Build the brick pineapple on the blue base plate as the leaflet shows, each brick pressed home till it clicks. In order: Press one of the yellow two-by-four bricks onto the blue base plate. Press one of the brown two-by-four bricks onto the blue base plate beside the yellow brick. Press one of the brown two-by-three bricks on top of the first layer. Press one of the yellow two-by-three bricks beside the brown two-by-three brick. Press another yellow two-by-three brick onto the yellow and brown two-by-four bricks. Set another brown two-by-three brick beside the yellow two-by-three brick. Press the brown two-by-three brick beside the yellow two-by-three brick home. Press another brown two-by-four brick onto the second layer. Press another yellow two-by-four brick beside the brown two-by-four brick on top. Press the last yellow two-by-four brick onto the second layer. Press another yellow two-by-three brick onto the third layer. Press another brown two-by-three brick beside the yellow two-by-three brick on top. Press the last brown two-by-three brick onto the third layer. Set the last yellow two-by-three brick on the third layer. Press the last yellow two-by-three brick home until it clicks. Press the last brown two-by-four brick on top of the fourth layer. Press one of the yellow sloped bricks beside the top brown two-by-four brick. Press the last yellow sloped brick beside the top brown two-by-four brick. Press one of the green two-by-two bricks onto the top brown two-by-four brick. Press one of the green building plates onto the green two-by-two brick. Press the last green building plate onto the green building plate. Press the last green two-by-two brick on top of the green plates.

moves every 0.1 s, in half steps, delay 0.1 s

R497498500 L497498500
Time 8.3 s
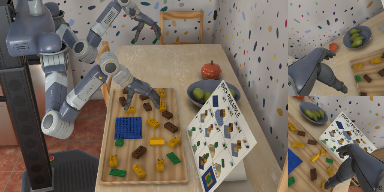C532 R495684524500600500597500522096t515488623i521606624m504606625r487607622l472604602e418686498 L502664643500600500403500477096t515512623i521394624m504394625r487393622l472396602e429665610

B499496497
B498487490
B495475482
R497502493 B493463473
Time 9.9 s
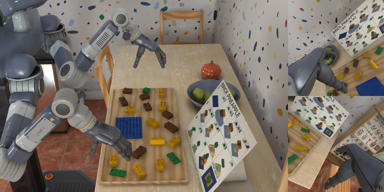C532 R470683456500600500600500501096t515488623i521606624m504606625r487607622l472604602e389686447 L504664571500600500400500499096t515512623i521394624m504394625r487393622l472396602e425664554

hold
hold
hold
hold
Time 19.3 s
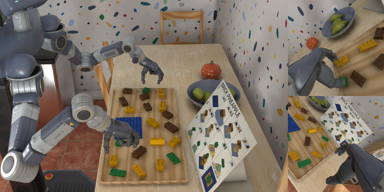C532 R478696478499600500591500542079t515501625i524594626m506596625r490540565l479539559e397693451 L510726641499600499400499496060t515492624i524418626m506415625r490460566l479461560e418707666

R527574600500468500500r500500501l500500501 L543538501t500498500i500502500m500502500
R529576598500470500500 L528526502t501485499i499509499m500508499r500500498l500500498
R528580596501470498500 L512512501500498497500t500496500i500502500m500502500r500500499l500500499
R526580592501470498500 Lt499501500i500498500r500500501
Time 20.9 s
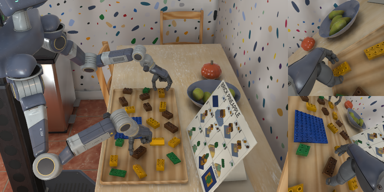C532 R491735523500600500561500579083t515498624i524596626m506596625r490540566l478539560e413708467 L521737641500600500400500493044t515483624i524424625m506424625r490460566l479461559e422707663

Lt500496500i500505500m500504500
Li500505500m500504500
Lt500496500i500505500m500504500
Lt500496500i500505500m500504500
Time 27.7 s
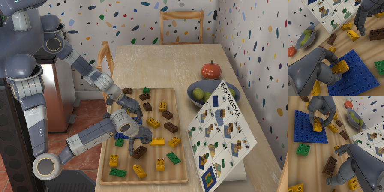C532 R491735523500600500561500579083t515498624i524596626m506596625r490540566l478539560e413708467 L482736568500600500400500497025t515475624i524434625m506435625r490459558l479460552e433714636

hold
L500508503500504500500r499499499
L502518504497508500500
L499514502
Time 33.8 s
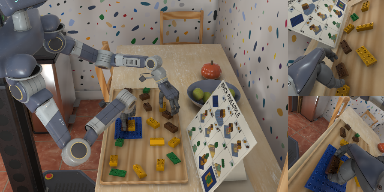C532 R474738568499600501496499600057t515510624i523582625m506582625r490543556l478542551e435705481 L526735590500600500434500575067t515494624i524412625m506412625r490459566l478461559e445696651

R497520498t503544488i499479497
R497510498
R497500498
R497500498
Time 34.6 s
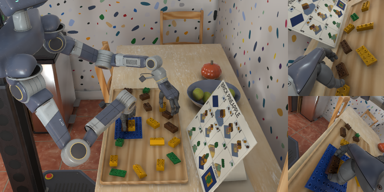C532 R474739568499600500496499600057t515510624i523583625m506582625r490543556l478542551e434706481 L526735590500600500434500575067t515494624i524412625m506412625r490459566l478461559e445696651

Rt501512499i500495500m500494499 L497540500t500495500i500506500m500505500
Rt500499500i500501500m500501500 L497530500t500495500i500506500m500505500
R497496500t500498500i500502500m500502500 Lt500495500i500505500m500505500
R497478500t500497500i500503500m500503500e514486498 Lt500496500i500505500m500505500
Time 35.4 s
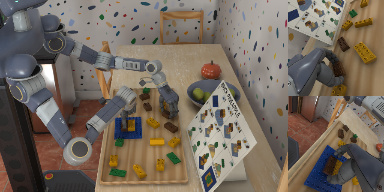C532 R476732565499600500497500600071t515503624i524590626m506590625r490542557l478541552e437703479 L526741590500600500434500575047t515485624i524424625m506423625r490459566l478461559e444698650

R558484404500506500500l500500503 L498496499t501500500m501500500
R560492398500506500500r500499505l500500503 L498476499t501484498i499507499m500505499r500500499l501500499
R561498399498506499500t500501500r500500502l500500502e494476471 L493456495500504500500t502467492i498515497m500512496r500500497l501500497
R561502399498506499500r500500502e500474476 L468458480500516500500t503459486i498520495m499519493
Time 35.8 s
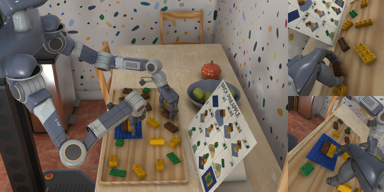C532 R487728546499600501502499600079t515499624i524594626m506594625r490540564l478540557e434700473 L526739590500600500434500575044t515485624i524426625m506425625r490459565l479461559e444698650

R561506399498506499500l501500501e505476482 L439468462500530500500t504461487i498521495r500500497l501500497
R561510399l501500501e509476487 L416478446502540501500t504460486i498523494m499522492r500500497e495504507
R560514401500504500500e516474492 L403480437500546500500l500500498e496504502
R554516409500506500500l500499501e518474498 L396486432500546500500r500500497l500500498e493510495
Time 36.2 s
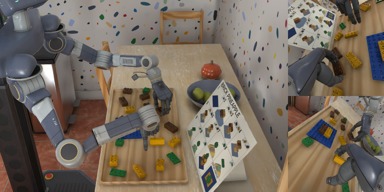C532 R503730520500600501506500600079t515500624i524593626m506594625r490540566l479540559e435693467 L512731581500600501454500589041t515482624i524426625m506426625r490459561l479460555e443697652

R548518421e520476502 L396494432499546502500e496512488
R536516442498502499500 L403500437499544502500m500520493r500499497l500499498e502510484
R523512460 L416504446500540500500
R510506482 L436508460500528500500
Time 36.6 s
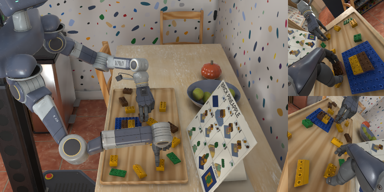C532 R512734506499600501509499600079t515500624i524593626m506594625r490540566l479539559e439689468 L493730568501600500482500598041t515482624i524426625m506426625r490459559l479460553e443700650

R501500496 L455508473499516502500r500499498l500499498
L476504488
L492500497499502502500
hold
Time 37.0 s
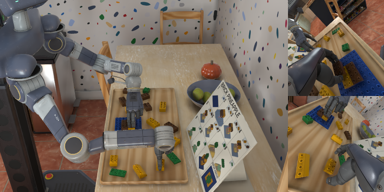C532 R513735503500600501509500600079t515500624i524593626m506594625r490540566l479539560e439688468 L483731562500600500497500600041t515482624i524427625m507426625r490458556l478459551e442701648

hold
hold
hold
R498498503
hold
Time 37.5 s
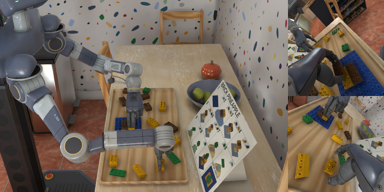C532 R513735503500600500509500600079t515500624i524593626m506594625r490540566l479539560e439689468 L483731562500600500497500600041t515482624i524427625m507426625r490458556l478459551e442701648

hold
hold
Rt500506500i500496499m500495500 L497508500500496500500
Ri500496499 L497516500499492502500
Ri500496500m500495500 L494512501
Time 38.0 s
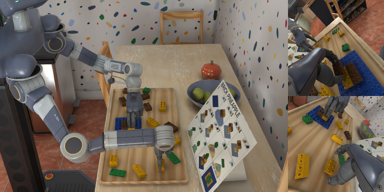C532 R513735503500600500509500600076t515501624i524592625m506593625r490540566l479539560e439689468 L483732562500600500496500600041t515482624i524427625m507426625r490458556l478459551e442702648

Rt500509500i500496501m500496500r500500499l500500499 L493504503
Rt500501500i500499500m500499500r499500500l501500500 L498504499
Rr499500500 L502506497t506460486r499499500
Ri500501500r500500501l500500501 L502518501496500499500
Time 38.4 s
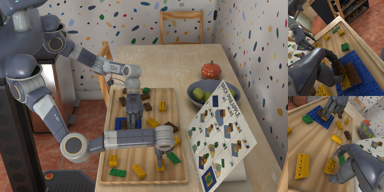C532 R513735503500600500509500600064t515509624i524587625m506587625r490540566l479539559e439689468 L482734561499600499494501600041t514483624i524427625m507426625r490458556l478459551e441703648

Rt500498500 L499532504493500500500
L498528503496500499500
L498524503t504459485i497521494
L499514502504500501500
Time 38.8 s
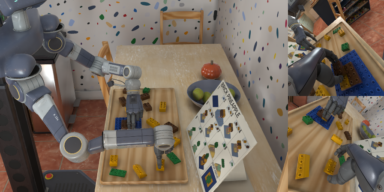C532 R513735503500600500509500600067t515506624i524588625m506588625r490540567l478539560e440688468 L482735561500600496493504600041t515483624i524427625m507426625r489457556l478459551e439705648

L499502502506500502500
L499500502
hold
hold
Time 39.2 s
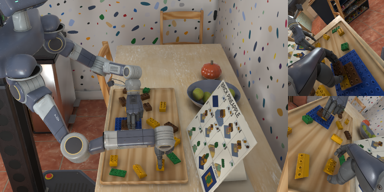C532 R513735503499600500509500600067t515506624i524588625m506588625r490540567l478539560e440689468 L482734561499600499494501600041t515483624i524427625m507426625r489457556l478459551e440704648

L499502502
R497502500t500505500i500496500m500496500 Lt503468491i499516496m499515495
R497520500t500506500i500495500m500495500 L499500502t501489498i500505499m500505499
R497536500t500506500i500495500m500495500 Lt500501500i500499500m500499500
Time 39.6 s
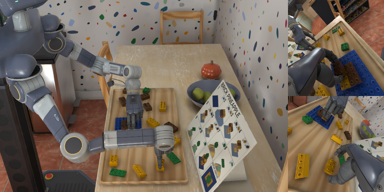C532 R513735503500600500509500600062t515508624i524586625m506586625r490540567l478539560e439689469 L482734561499600498493501600041t515483624i524427625m507426625r489457556l478459551e440704648

R498528503500500497500t500505500i500495500m500495500 Lt500502500i499498500m500498500
Rt500504500i500495500m500495500 L499496502t500503500i499497500m500497500
Rt500504500i500495500m500495500 L499478502t500503500i500496500m500496500e514484505
Rt500504500i500495500m500495500 L498460503501498498500t500509500i500489500m500490500r500500503l500501504
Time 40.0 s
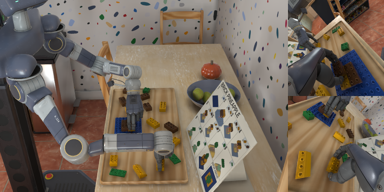C532 R513740503501600500509500600050t515514624i524579625m506579625r490540567l478539560e439691469 L482734561499600499493501600048t515486624i523424625m507423625r489457556l478459551e441703648

Rt500504500i500495500m500495500 L497466508500482500500t500506500i500492500m500492500r500501504l500501503
Rt500499500i500495500m500499500 L497478518500464500500i500495500r500502507l501502505
Rt500507499i500497499m500497499r500500499l500500499 L494484533502450501500r500501504l500500503
R497494500t502524495i499490498m500490497r500500497l501501498 L494486547502440501500t500499500r500499503l500499503
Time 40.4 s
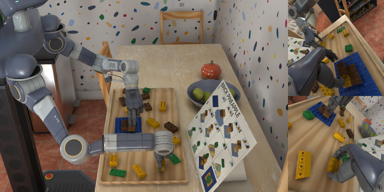C532 R513740503501600500509500600045t515515624i524575626m506576625r490540567l478539560e439691469 L482728563499600499480501598063t515493624i523415625m507415625r490459560l478460554e440702650

R497476500t503538489i498484496m499484495l501500497 L493488561500438500500r500500502l500500502
R497456505t504540487i498481496m499481494r500500497l501501497 L494490571500438500500l501500502
R480458528500498500500t504540486i498479495m499479493r500500497 L491494582502438501500
R463470552499496502500i498478495r500500497l501500498e487506494 L490500591502438501500r500500501l501500501e432526516
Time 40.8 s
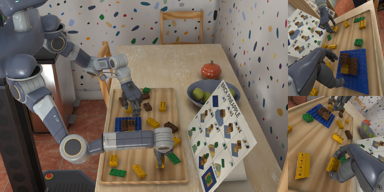C532 R513735504501600500509500600041t515519624i523575625m506575625r490540563l479539557e439690468 L482725576500600499438500579062t515492624i523415625m507414625r490459564l478460558e429709656

R448476574499494502500r500500497l500500498e482514495 L490502601502436501500r500500501e428526513
R442476586r500500497l500500498e483520500 L490504605503436500500l500501501e426528504
R438480591502496501500e485524504 L490508608503438500500r500501501e427528495
R437482590502494501500r500501497l500501498e491520509 L491512611502438501500e429526489
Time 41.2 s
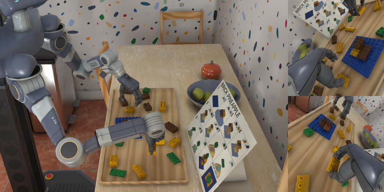C532 R503730518500600499506501600041t515518624i523575625m506575625r490540560l479540554e435693467 L480725597500600499409500541062t515492624i523415625m507414625r490459565l479460559e412715658

R437486590500494500500e495520514 L489516612502438501500
R438490591500494500500e500518517 L489518612503438502500
R437492593502494501500r500501499l500501499e503516520 L489520610502438501500
R437494590e508514523 L490522605502440501500
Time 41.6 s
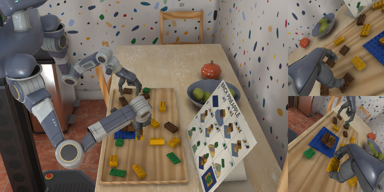C532 R488726541500600500501500600041t515518624i523574625m506574625r490541557l478541552e434698471 L478729624500600499401500488062t515492624i523415625m507414625r490460566l478461559e394722652

R441500583500496500500 L490522594502444501500
R448504574500494500500r499501499l500500499 L492522577503452502500
R461506556 L495520560502470501500
R475504536 L496516544502488501500
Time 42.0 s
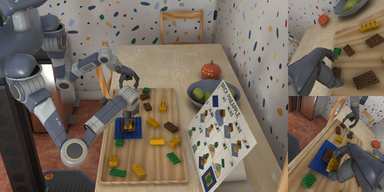C532 R478727557500600499498501600041t515518624i523574625m506574625r490542556l478542551e436700475 L477733642500600499411500454062t515492624i523415625m507414625r490460566l478461559e390724648

R486502517 L496508524
hold
hold
hold
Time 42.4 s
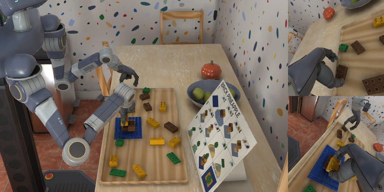C532 R474727562500600500497500600041t515518624i523574625m506574625r490542556l478542551e436701477 L477735648500600500414500449062t515492624i523415625m507414625r490460566l478461559e388724647

hold
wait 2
R500500497
hold
hold
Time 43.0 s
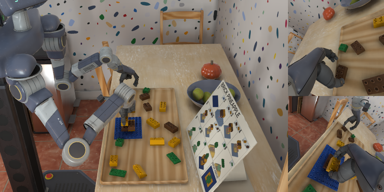C532 R475728561500600500497500600041t515518624i523574625m506574625r490542556l478542551e436701477 L477735648499600500414500449062t515492624i523415625m507414625r490460566l478461559e388724647

hold
Li500499500m499501500
Lt500505501i498494501m499511498
Lt500512501i495487501m498533479
Lt500517499i494485499m499538461
Lt500514498i494488497m501525457
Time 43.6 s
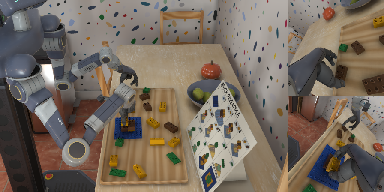C532 R475728561500600500497500600041t515518624i523574625m506574625r490542556l478542551e436701477 L477735648499600500414500449064t515501625i520403627m505440612r490460566l478461559e388724647

Lm501509472
Li498495498
Lm500501496
Rt503541485m500481494r500501500
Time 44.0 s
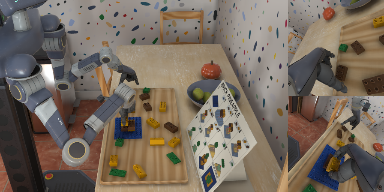C532 R475727561500600500497500600041t515518624i523574625m506574625r490542556l478542551e436701477 L477735648499600500414500449070t515512623i515398625m506457575r490460566l478461559e388724647

hold
hold
hold
hold
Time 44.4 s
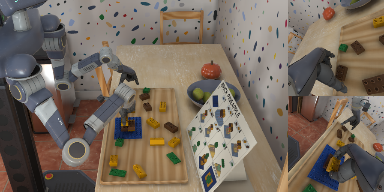C532 R475727561500600500497500600041t514519624i524574625m507575625r490543556l478542551e436701477 L477735648499600500414500449070t515512623i515397625m506457574r490460566l478461559e388724647

R494504501503498500500 Lt501489501i500508500
R492510501504496501500 Lt501485501i500512501
R493516500 Lt500487499i500512499
R497522498 Lt500490493i500511489
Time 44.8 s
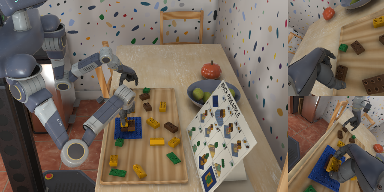C532 R474729562500600502495498600041t514519624i524574626m507575625r490543556l478542551e435703477 L477735648499600500414500449052t516499624i515408626m506457574r490460566l478461559e388724647

R500522497 Lt500488486i501512482
R501514498 Lt501490485i501510485
R500506503 Lt501489489i501510493
R498506506 Lt499497497i499501500
